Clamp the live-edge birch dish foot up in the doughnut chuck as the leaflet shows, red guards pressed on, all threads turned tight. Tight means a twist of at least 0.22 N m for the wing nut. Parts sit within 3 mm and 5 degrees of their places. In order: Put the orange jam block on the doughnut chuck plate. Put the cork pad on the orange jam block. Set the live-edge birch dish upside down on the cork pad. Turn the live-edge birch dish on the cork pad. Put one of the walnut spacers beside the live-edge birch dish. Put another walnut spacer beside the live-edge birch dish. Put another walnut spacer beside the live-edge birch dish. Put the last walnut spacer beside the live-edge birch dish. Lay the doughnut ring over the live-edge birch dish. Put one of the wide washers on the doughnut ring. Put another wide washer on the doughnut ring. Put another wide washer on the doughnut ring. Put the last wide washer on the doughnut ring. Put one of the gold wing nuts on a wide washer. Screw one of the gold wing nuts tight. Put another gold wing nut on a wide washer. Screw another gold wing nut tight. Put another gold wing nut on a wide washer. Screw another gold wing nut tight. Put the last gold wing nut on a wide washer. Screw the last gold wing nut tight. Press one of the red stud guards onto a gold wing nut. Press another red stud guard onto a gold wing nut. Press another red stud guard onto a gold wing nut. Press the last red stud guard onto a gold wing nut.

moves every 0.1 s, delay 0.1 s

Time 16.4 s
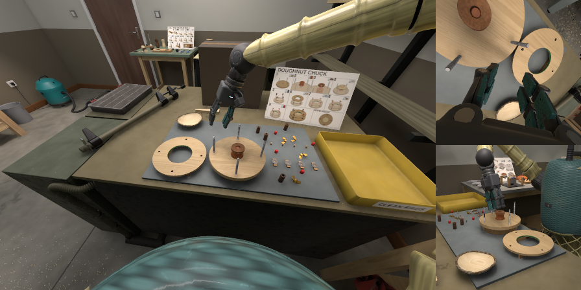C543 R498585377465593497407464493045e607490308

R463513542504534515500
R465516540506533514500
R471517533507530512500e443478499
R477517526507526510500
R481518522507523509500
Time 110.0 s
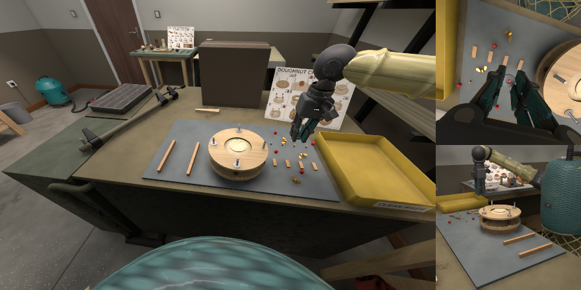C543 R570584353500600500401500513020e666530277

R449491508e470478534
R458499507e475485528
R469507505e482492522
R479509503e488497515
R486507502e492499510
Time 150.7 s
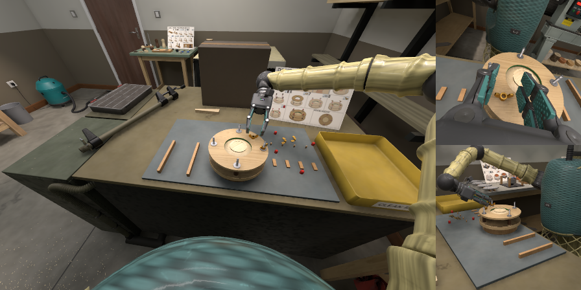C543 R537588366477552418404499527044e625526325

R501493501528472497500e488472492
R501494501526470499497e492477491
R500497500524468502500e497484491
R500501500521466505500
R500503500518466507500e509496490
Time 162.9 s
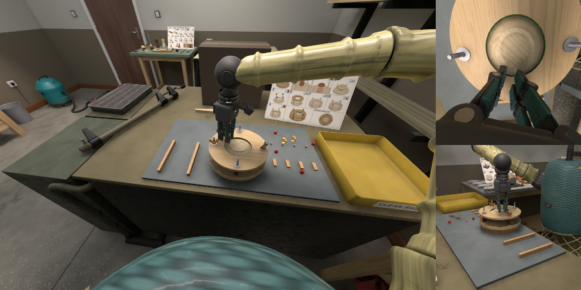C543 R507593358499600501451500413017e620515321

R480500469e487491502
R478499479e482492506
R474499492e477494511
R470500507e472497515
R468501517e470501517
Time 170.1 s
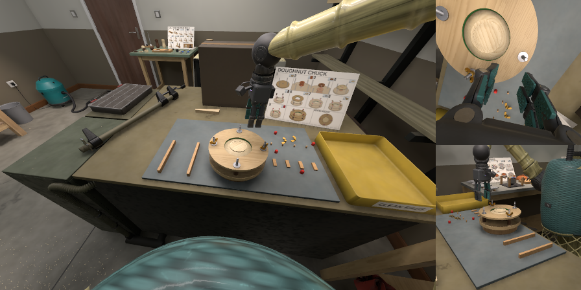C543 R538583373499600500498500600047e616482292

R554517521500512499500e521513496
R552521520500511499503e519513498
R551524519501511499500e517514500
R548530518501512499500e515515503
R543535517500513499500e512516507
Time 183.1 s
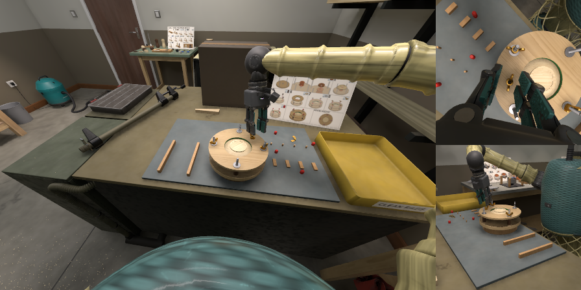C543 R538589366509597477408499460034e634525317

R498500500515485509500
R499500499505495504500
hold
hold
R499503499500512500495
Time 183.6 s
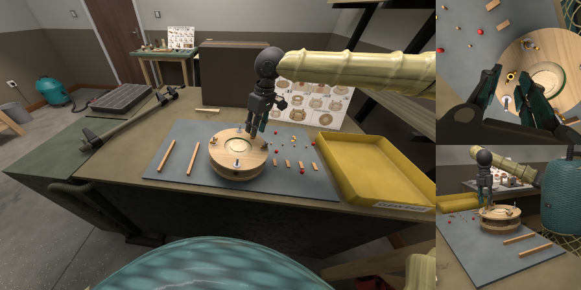C543 R537589366500600500421500439034e643529310

R497506498500523500493e497494500
R495508498500522500500e497497502
R496510499500516500500
R499513500500508500500
R500513500
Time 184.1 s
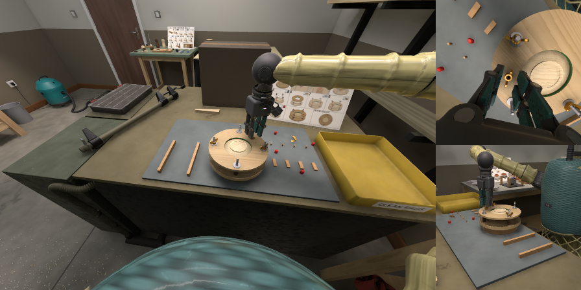C543 R535593366500600500406500465027e642527311

R500508499
R499503499500500500479
R499500500
hold
hold
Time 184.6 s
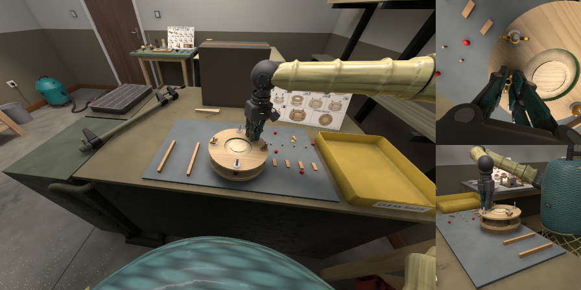C543 R535597366500600500406500467011e642528311

hold
R500499500500500500495
hold
hold
hold
R499489500500489500500e501501500
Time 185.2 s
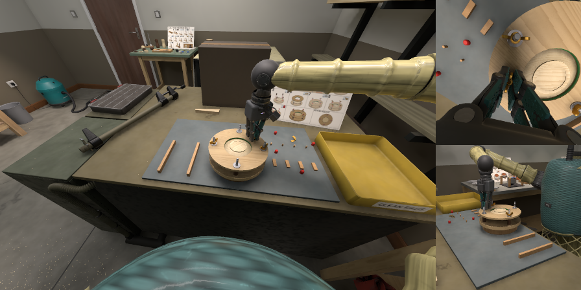C543 R535597366500600500406500467010e642528311

R498479500500477500500e500501500
R496478501500470500500e498501502
R494482502500466500500e496502505
R492485504500464500500e495503507
R491487504500463499500e493504509
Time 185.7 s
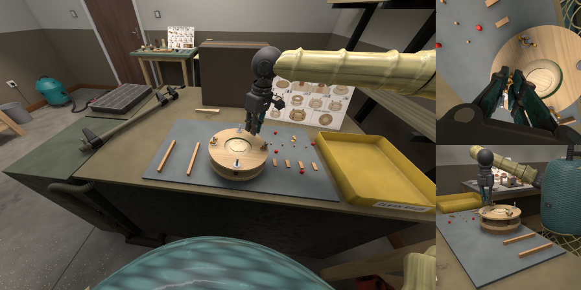C543 R534588367500600500428500431010e641529312

R490489504500463499500e492504510
R488490505500463500500e491504511
R487491505501464500500e490505512
R487493506501464500500e490507513
R486495506500463500500e489507513
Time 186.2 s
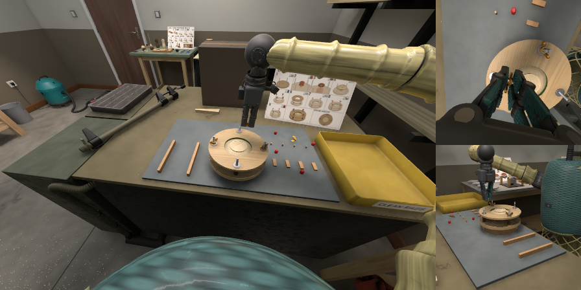C543 R528582369500600500489500401010e637531318

R486498506500463500500e488507513
R487500505500463500500e489510513
R488502505501464500500e491511512
R491504504501470500500e493510510
R494505502500476500500e496509507
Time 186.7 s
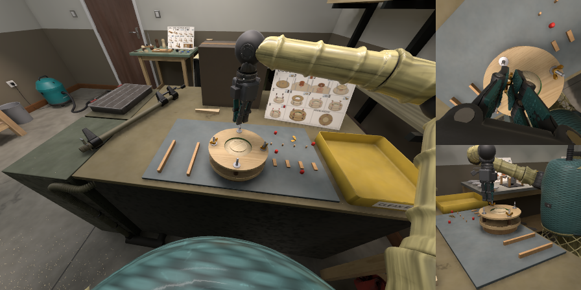C543 R521581372500600500555500417010e631536324

R497505501500482500500e498507504
R498504500500487500500e499506503
R499502500500492500500
R499501500500496500500
hold
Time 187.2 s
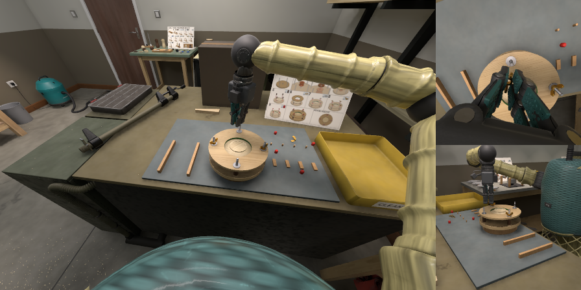C543 R519583373500600500579500438010e630539327

hold
R507502510
R514504517
R511507513
R503507504
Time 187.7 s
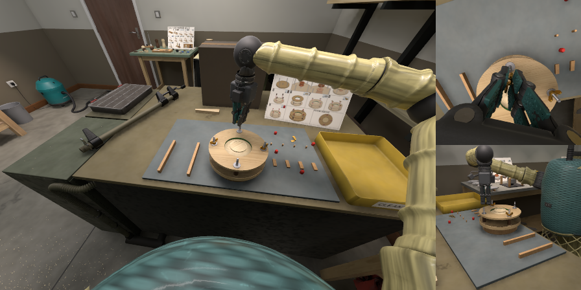C543 R522584377500600499579500439010e631540326

R499505500e501505501
R499503500e501505501
R500503500
R500503500
R499503499
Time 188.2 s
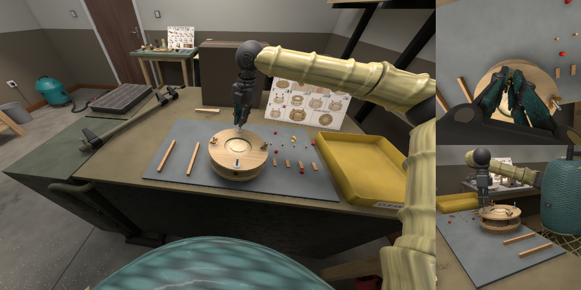C543 R523587378500600499579500439010e631542327

R500503500
hold
hold
hold
R499508499
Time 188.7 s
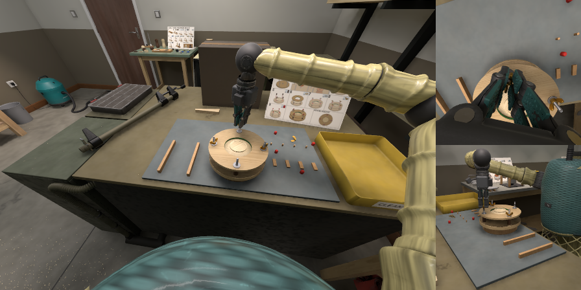C543 R523588378500600499579500439010e631543327

R499516500
R500516500e501509502
R500511500e502508501
R500506499
R500501500501503500500
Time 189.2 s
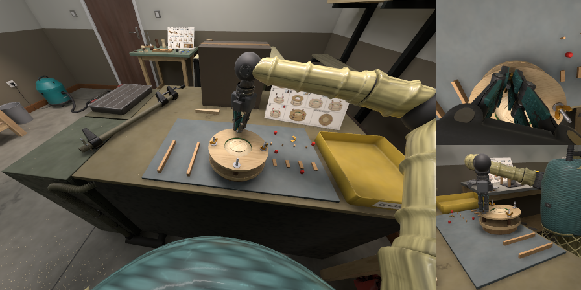C543 R523595378500600499579500439010e632546327

R500500500500521500500e501495498
R500500500500541500500e499491498
R500500500500550500500e499489497
R500500500500551500500
R500500500500551500500e498488497
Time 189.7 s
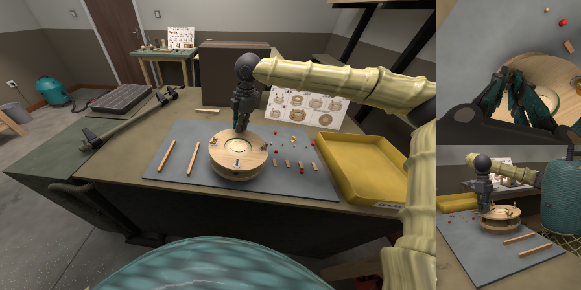C543 R523595378500600500531500405010e632542326

R500500500500551500500
R500500500499551501500e497488497
R500500500500551501500e498488496
R500500500500550500500e498487496
R500500500500534500500
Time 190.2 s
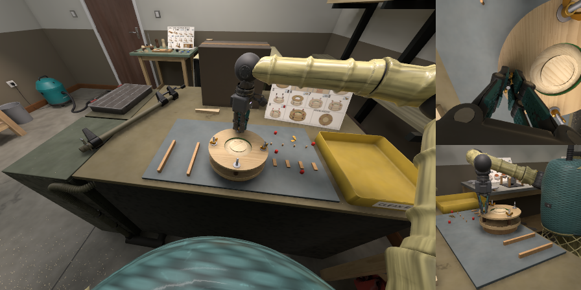C543 R523595378500600500439500420010e631535324

R500500500500513500510
R500500500499503500507
hold
R499500500
hold
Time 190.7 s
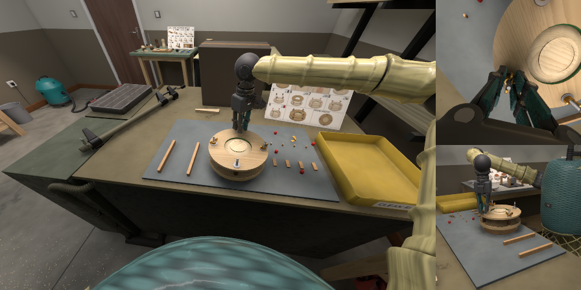C543 R523595378500600499424500435017e630533324

hold
R509497490
R517494481e521500483
R515493476e519500484
R504496477e510498490
R485498482e496494501
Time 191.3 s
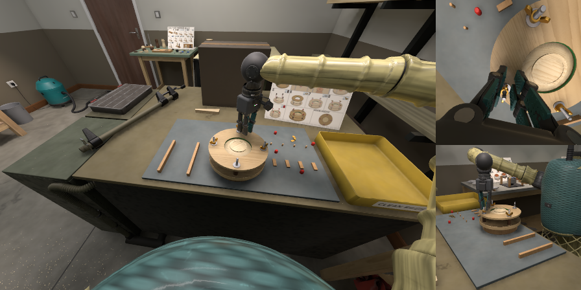C543 R528593371500600500424500435017e636532319

R472499489e483493512
R470499505e476495518
R474500521e474499520
R476500528e473500520
R478500528e476501518
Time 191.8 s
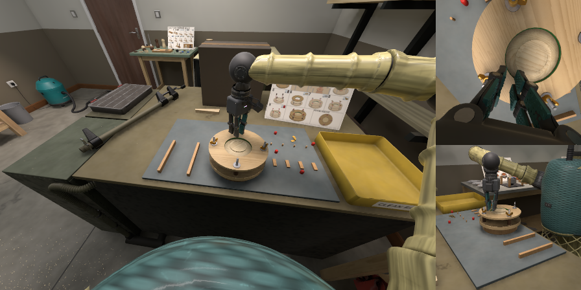C543 R517593370501600499424500435017e628530324

R490500526e486503511
R505500526e496504504
R520500526e507506498
R527500524e514507494
R529501518e516506492
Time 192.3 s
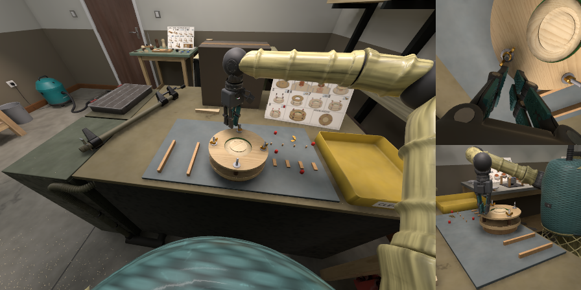C543 R515593385500600499424499435017e622532329

R528500508e518504489
R525500491e522501484
R523500476e526500480
R523500471e527500478
R521499472e525501479
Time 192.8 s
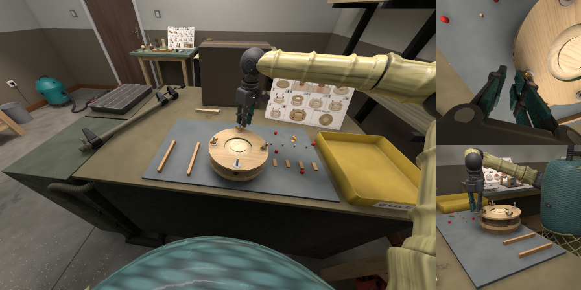C543 R530593385500600500424500435017e633534322

R507500474e516500486
R491500474e503496495
R477500474e494494503
R471500476e487493509
R470500484e483493512
